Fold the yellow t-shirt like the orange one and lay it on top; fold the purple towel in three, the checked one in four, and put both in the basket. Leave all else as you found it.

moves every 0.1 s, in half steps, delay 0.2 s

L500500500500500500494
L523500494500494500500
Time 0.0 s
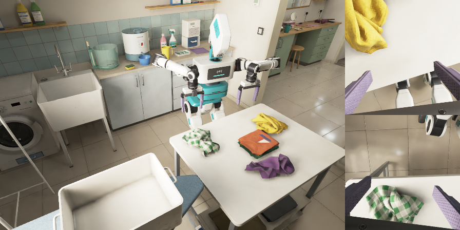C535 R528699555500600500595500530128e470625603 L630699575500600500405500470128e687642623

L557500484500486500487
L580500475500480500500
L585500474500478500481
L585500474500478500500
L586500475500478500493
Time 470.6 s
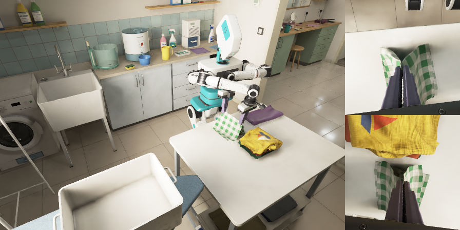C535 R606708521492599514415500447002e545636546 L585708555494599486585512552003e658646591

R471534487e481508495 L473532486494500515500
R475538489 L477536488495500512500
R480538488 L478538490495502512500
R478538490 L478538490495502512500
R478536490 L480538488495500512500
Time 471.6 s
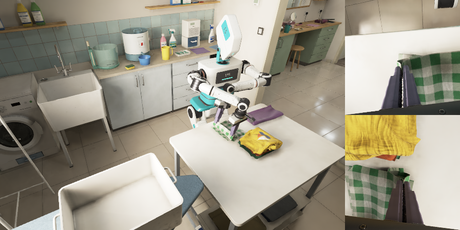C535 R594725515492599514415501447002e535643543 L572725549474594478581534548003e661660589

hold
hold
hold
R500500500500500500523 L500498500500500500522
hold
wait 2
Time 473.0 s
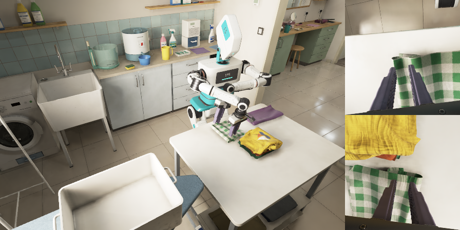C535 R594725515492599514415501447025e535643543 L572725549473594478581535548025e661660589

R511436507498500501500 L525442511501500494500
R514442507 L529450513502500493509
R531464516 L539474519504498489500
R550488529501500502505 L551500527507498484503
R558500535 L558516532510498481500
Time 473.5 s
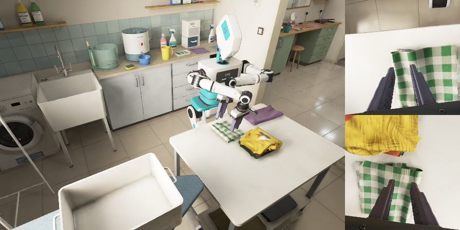C535 R596713516492599513415500447032e536638544 L577714551477595478582531548034e664653590

R559500534500500500503e546492508 L560516531510498481503
R557502534 L557514531510498481500
R557500534500500500503 L557514531509498480503
R559500534 L558516532509498480500
R555500532 L556514529509498482500
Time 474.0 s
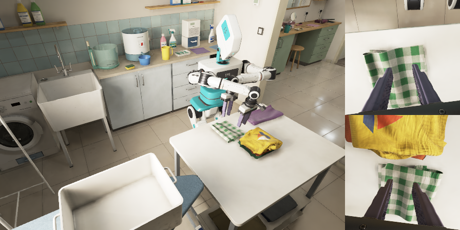C535 R610711525491599513415499447040e548636546 L592716559493599485584513552040e669650592

R535500520 L534508519507500489500
L511502507
hold
hold
R498526501499498498500 L492516499500498500500
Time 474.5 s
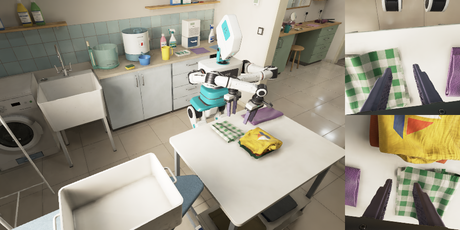C535 R621711531491599514415499447043e557637548 L603719565505599491585500553043e671649593

R497554505497496497503 L483532501501496502500
R494566505497496497500 L478542502504494502500
R494562505496496498504 L478540502
R495562507497496500500 L480540501501496502500
R495560507499496498500 L483538501501496502500
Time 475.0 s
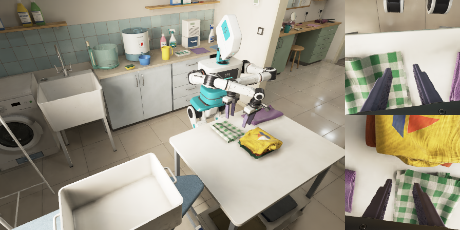C535 R621721532492599512416500445043e555640546 L600725565505600493583500555043e669652592

R498546504 L487532500
R498530501 L494526499501498502500
R500522500 L500524500
R500520500 L502520499
R500512500 L500512500
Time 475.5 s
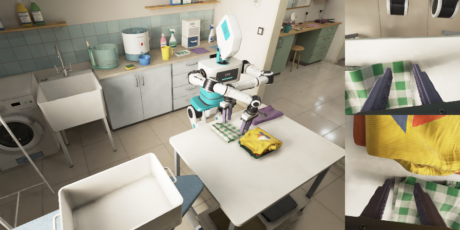C535 R620734533493599510418500443047e555646544 L596734566504600495582499557043e665657590

R502504499
L501506502
R500504500500498500500
R500504500500498500494 L501506502502500499495
hold
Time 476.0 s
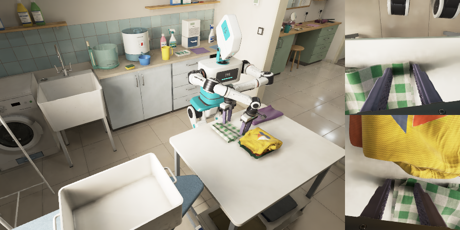C535 R620736533492599510418500443047e555647544 L597736565504600494582500558043e666658590

hold
L500504500
R500502500502500499497
hold
hold
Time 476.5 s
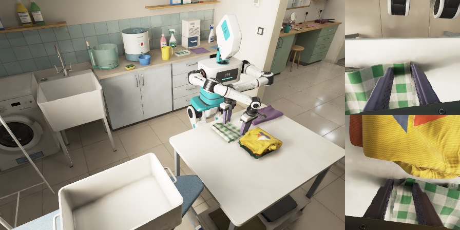C535 R620736533492599510418499443041e555647544 L596736565504600494582500558038e665658590

R501504502500500500496 L501504502499502498495
hold
R500502500502500499500 L501504502502500499500
hold
hold
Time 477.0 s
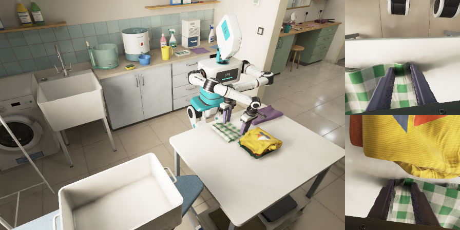C535 R620736533492599509418499443035e555647544 L596736565504600494582501557033e665658590

hold
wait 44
R501504502500500500494 L503504500500500500494
hold
R500502500
hold
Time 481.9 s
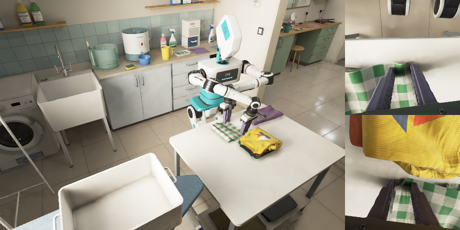C535 R620736533493599510418499443035e555647544 L596736565503600494582501558033e666658590

hold
R501502502502500499497
hold
hold
hold
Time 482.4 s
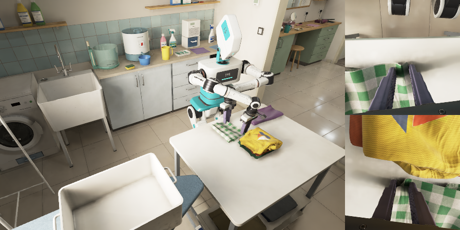C535 R620736533493599510418499443026e555647544 L596737565503600494582501558027e666658590

hold
hold
R500502500500500500503
hold
hold
hold
R500502500500500500497
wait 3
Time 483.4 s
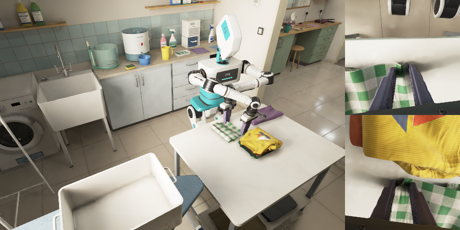C535 R620736533493599509418499443028e555647544 L596737565503600494582501558027e666658590

hold
hold
hold
R501502502503500500503
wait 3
R500502500500500500503
R500502500500500500497
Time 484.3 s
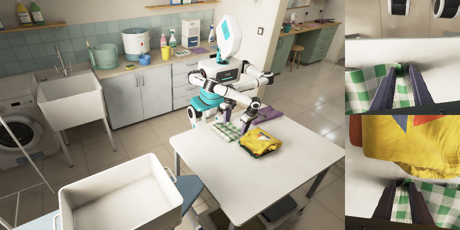C535 R620736533492599510418499443026e555647544 L596736565503600494582501558027e666658590

hold
hold
R500502500500500500509
hold
hold
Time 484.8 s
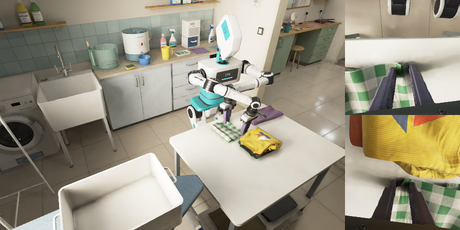C535 R620736533492599510418499443026e555647544 L596737565503600494582501558027e666658590

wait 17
R500502500502500499494 L501504502500500497494
hold
hold
hold
R500502500500500500497
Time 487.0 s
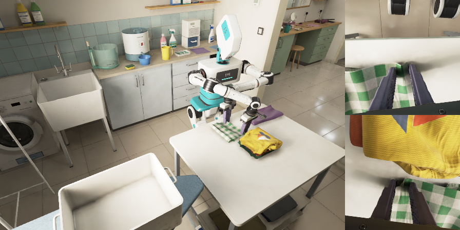C535 R620736533493599510418500443028e555647544 L596736565504600494582500558027e665658590

hold
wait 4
R500502500500500500503
hold
hold
R500502500502500499497
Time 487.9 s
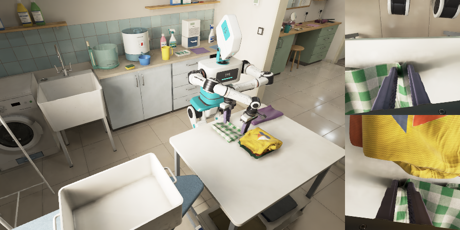C535 R620736533493599510418499443019e555647544 L596736565504600494582500558021e665658590

hold
hold
hold
hold
hold
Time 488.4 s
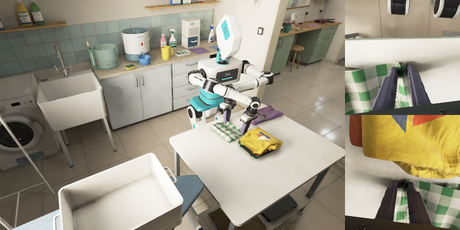C535 R620736533493599510418500443020e555647544 L596736565504600494582500558021e665658590

hold
R500502500501500502503
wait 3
R500502500500500500497
hold
hold
R500502500500500500509
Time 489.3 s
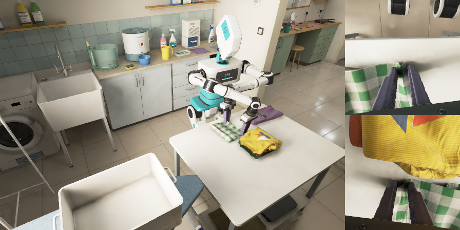C535 R620736533492599510418500443023e555647544 L596736565504600494582500558021e665658590

hold
hold
hold
hold
hold
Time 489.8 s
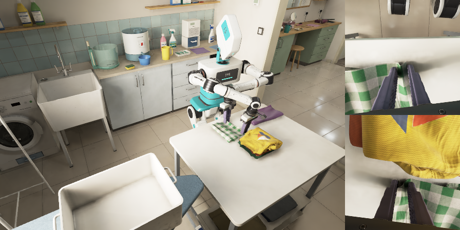C535 R620736533492599510418499443022e555647544 L596736565504600494582500558021e665658590

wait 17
R500502500502500499494 L503504500502500499494
hold
R500502500500500500494
R500502500500500500497
L501504502
hold
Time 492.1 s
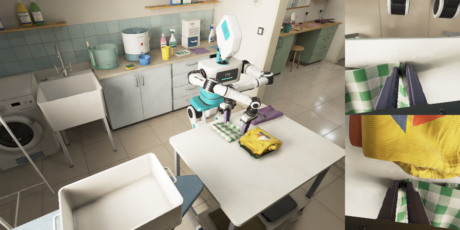C535 R620736533493599510418499443015e555647544 L596736565504600494582500558016e665658590

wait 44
R501502502500498500493 L501504502500502500492
R501502502500498500493 L501504502500502500492
R500502500500500500493 L501504502502500499492
L501504502502500499500
R500502500502500499495
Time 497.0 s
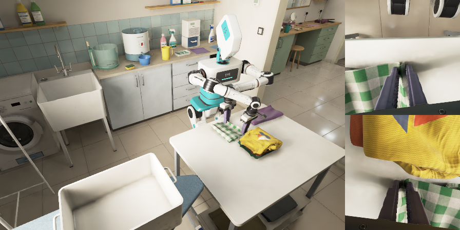C535 R620736533492599510418499443010e555647544 L596736565504600494582501557012e665658590

R500502500502500499495
R500502500500500500495
hold
hold
hold
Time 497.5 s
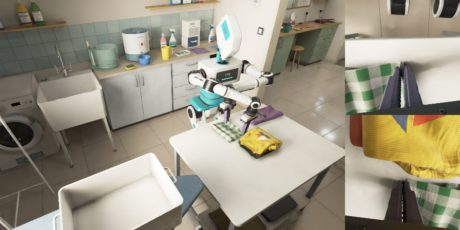C535 R620736533493599510418500443003e555647544 L596736565504600494582500557007e665658590

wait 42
R499484498e500486503 L500486500
R496466498 L496468498
R495456497 L495456497
R495456497 L493456498
R496458498 L496458498
R496458498 L495458497
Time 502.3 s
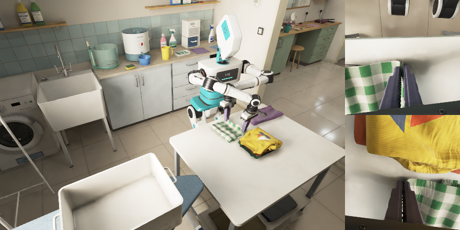C535 R619732533493599510418500443003e554643545 L596732565504600494582500557007e665655590

R495458497 L495458497
R495460497 L495460497
R497474500 L499476498
hold
L500500500
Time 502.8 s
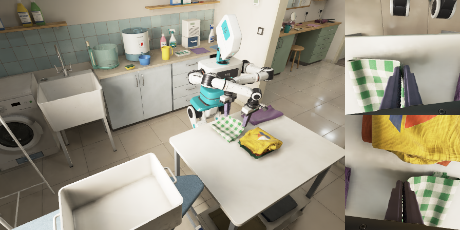C535 R618720532493599510418500443003e551638546 L595720564504600494582500557007e663650591

hold
hold
hold
R496478495500502500500 L497478497498502504500
R491454492 L495454497496504508500
R488442492499504498500 L493442498495504509500
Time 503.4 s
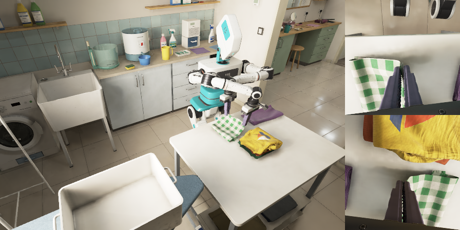C535 R618718532493599510418500443003e551638546 L594718564504600494582500557007e663649591

R488444495 L493444498495504509500
R488446495500504500500 L493446498495504509500
R489446493500504500500 L493446498495504509500
R489446493499504498500 L492444496495504509500
R488444492499504498500e490474513 L495444497494506508500
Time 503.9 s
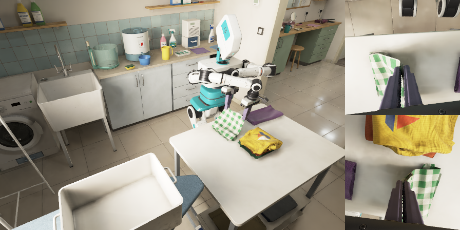C535 R614703530494599509416500446003e548632548 L592703564495599489584510554007e667644593

R489444493500512497500e489472515 L506444501493514504500
R491444495499522496500 L517444504492522499500
R489442493498526494500 L522444508492524499500
R489442493498526494500 L524444506490524498500
R492444494499526496500 L524444506490526498500
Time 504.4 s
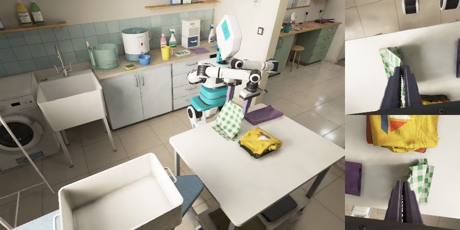C535 R611687528498600509410502456003e544625551 L594687564489598484589517542007e671638596

R491444495499526496500 L522444508490526498500
R489444493498524494500 L524442506490524498500
R491446495498524494500 L524444506490524498500
R498456501498526494500 L531456506492524496500
R507466505499526493500 L541468505492524494500
